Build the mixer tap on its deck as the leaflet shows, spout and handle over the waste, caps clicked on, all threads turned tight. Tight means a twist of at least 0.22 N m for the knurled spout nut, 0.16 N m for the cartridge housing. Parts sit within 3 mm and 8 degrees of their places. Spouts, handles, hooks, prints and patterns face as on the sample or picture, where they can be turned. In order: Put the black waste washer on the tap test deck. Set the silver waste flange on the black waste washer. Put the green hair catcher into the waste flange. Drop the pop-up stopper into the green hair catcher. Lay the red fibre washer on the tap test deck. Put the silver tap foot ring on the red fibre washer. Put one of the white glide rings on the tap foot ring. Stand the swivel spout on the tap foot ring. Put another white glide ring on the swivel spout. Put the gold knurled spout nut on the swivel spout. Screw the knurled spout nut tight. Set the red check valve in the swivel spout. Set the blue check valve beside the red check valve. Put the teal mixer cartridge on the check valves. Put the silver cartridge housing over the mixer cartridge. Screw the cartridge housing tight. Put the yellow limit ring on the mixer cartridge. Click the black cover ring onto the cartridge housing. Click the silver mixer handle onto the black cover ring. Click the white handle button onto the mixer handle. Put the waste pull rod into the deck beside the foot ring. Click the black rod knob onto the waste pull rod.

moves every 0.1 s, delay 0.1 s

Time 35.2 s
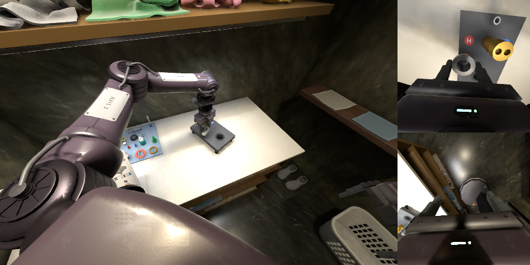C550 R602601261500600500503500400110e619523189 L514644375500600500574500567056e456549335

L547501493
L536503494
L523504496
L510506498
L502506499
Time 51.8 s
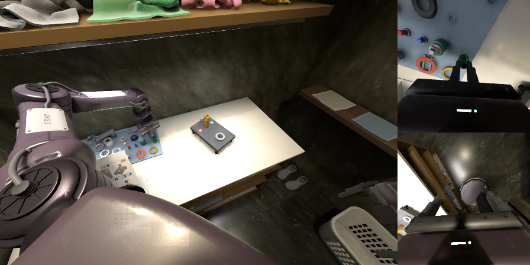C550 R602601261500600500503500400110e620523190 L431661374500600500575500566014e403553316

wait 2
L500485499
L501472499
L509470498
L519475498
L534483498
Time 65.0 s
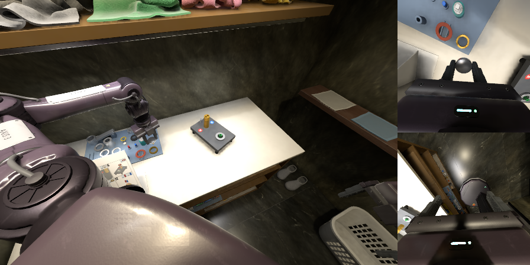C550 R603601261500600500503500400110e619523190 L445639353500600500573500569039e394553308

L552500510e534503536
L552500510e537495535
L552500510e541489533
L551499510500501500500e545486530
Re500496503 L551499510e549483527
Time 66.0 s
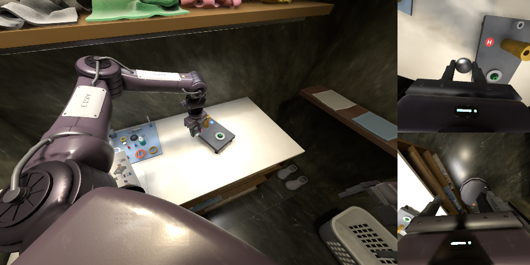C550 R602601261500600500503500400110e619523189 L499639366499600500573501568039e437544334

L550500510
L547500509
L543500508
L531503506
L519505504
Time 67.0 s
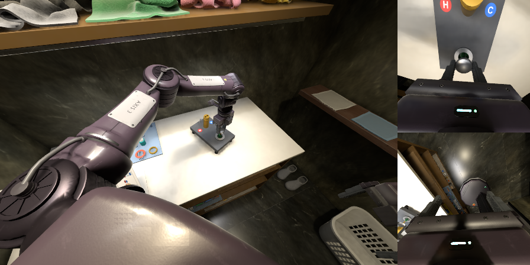C550 R602601261500600500503500400110e619523189 L532643373500600500574500567039e473550333

hold
hold
hold
L496499499
hold
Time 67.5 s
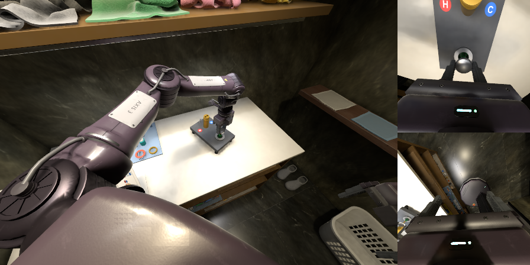C550 R602601261500600500503500400110e619523189 L531643373500600500574500567039e472550333

L497499500
hold
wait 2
L498500498
L499502498
L499504499
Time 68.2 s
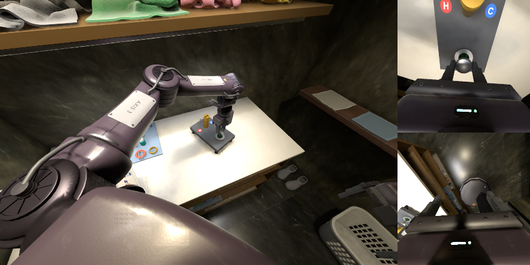C550 R602601261500600500503500400110e619523189 L531643373500600500574500567039e472550333

L499505499
L498505499
L498504499
L498504499
L498504499
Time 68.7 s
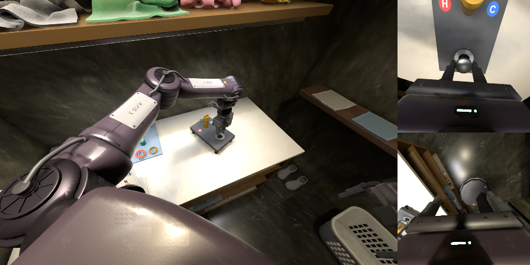C550 R602601261500600500503500400110e619523189 L531646373500600500574500567039e473552333

L498504499
L498504499
L498504499
L499504499
L499504499
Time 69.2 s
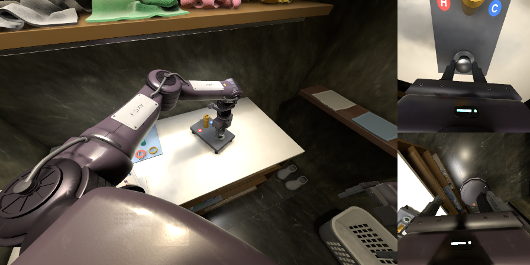C550 R602601261500600500503500400110e619523189 L531649373500600500574500567039e474554332

L498504499
L498504499
L498504499
L499504499
L498504499
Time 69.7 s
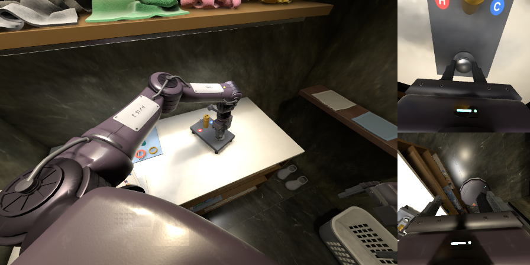C550 R602601261500600500503500400110e619523189 L531652373500600500574500567039e474555332

L498506499
L499499499
hold
hold
hold
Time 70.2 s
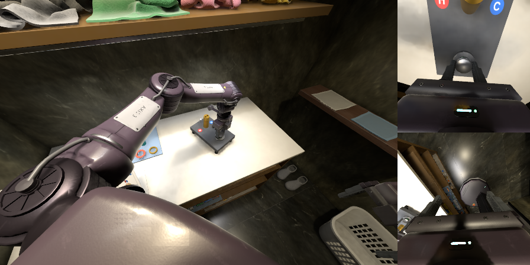C550 R602601261500600500503500400110e619523189 L531652373500600500574500567039e474555332

hold
hold
hold
L498500499500500500510
hold
hold
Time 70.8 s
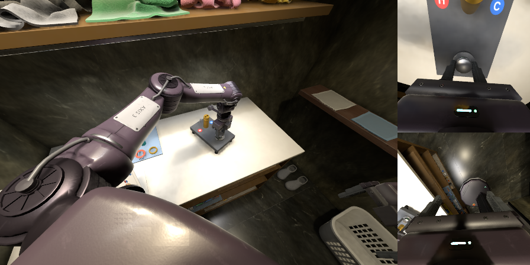C550 R602601261500600500503500400110e619523189 L531652373500600500574500567039e474555332

L498499499
hold
hold
hold
L497486499
L493473498500500500522
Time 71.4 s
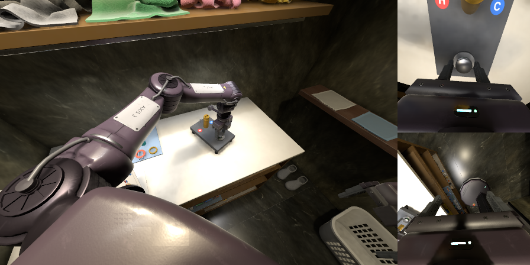C550 R602601261500600500503500400110e619523189 L531650373500600500574500567049e473554332

L480471496
L466479493500499500500
L454488491e453487506
L447496490500498500500e451486502
L445503489499498500500e450491498
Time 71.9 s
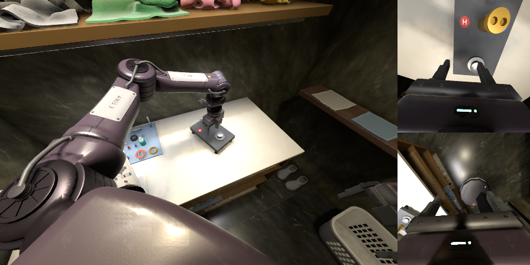C550 R602601261500600500503500400110e619523189 L515641370500600501573500568071e457547335

L446507488
L446508488500499500500
L446509489500499500500
L446510489499499500500
L447509488499498500500
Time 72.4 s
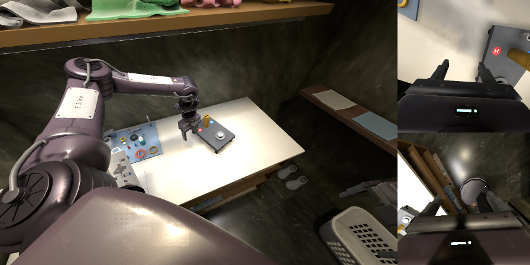C550 R602600261500600500503500400110e619523189 L483644363500600500571500570071e424545330

L447509488
L446509489500499501500
L446509489500499500500
L447509489500498500500
L447510488
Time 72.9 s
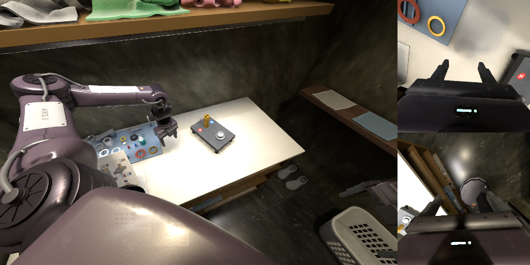C550 R602600261500600500503500400110e619523189 L454650358500600500569500572071e401550315

L447510489
L447509489500499500500
L448509489500498500500
L450508489
L455508490501499501500
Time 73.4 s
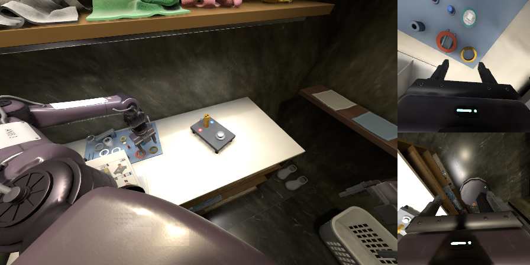C550 R603600261500600500503500400110e619523190 L428655353501600499568500574071e390553301

L467508492
L479508495500499500500
L490508498
L497506499
L501503499
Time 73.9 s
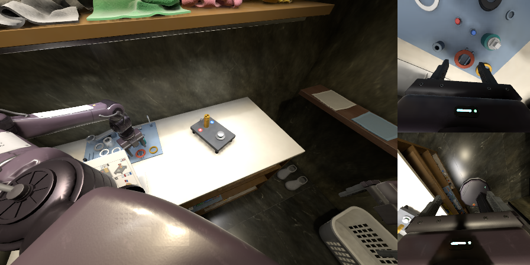C550 R603600261500600500503500400110e619523190 L415660350500600500567500574071e385554292

hold
L500499498
hold
hold
hold
L502499499
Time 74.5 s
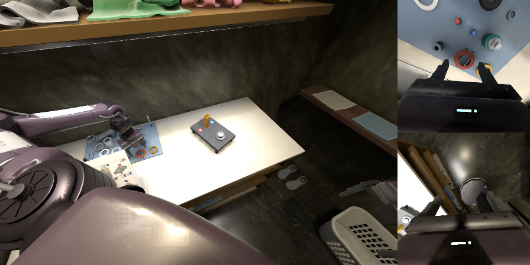C550 R603600261500600500503500400110e619523190 L415660350500600500567500574071e385554293

L503499499
hold
hold
L500500498
L500507499
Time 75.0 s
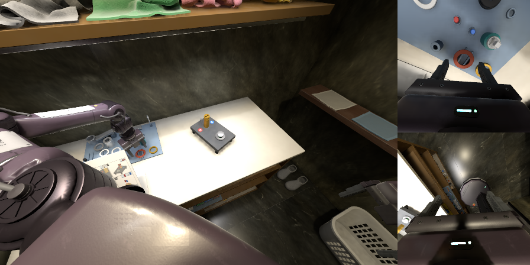C550 R603600261500600500503500400110e619523190 L416660350500600500567500574071e385554293

L500513499
L501513499e506496511
L501509499
L500506499
L500504499
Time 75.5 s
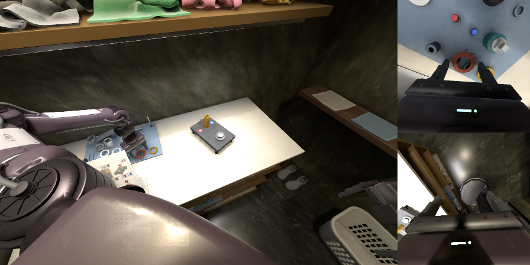C550 R603601261500600500503500400110e620523190 L416667350500600500567500574071e387554297

hold
hold
L500499499500500501460
L500499499500500501460
L500499499500500500460
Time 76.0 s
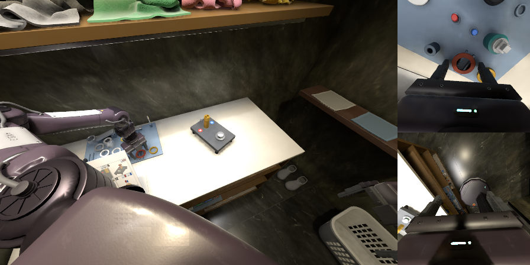C550 R603601261500600500503500400110e620523190 L416668350500600500567500574071e388554297

L500499499500500500460
L500499499500500500460
L500499499500500500490
L500499499500500500490
L500499498501500500490
hold
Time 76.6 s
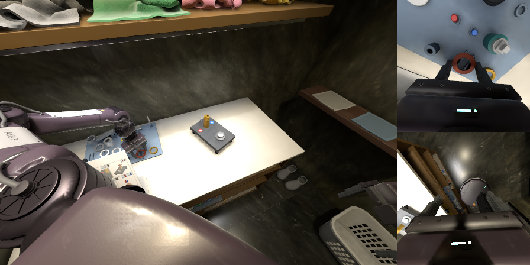C550 R603601261500600500503500400110e620523190 L416668350500600500567500574057e387554297

L500499499500500500500
hold
hold
hold
L501486499
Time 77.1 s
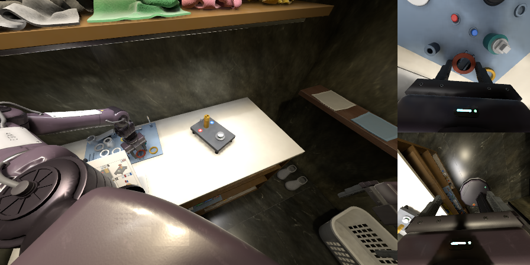C550 R603601261500600500503500400110e620523190 L416668350500600500567500574057e387554297

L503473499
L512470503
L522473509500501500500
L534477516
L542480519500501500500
